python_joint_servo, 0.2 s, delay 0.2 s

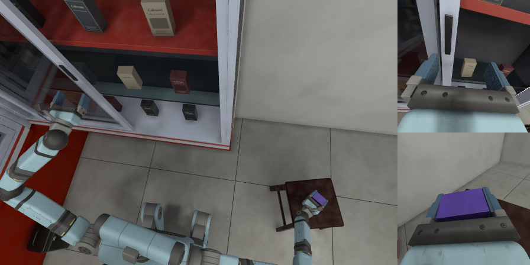R joints -14 77 -25 75 -54 -43 -30, 471 -880 570, 78 -62 -8, -62 -79 0, 69. L joints 146 50 -98 100 -120 62 -121, 577 297 1384, 100 -2 1, -2 -100 0, 94. Torso joints 34. Camera 235 -328 2116, 33 16 -93, 17 -98 -10
right.servo_j([-0.242, 1.345, -0.433, 1.315, -0.935, -0.748, -0.520])
right.gripper.move(0.069)
left.servo_j([2.554, 0.864, -1.703, 1.740, -2.092, 1.076, -2.106])
left.gripper.move(0.094)
torso.move(0.034)

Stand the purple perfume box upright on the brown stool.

right.servo_j([-0.225, 1.319, -0.437, 1.296, -0.959, -0.740, -0.519])
right.gripper.move(0.064)
left.servo_j([2.555, 0.865, -1.703, 1.740, -2.092, 1.076, -2.106])
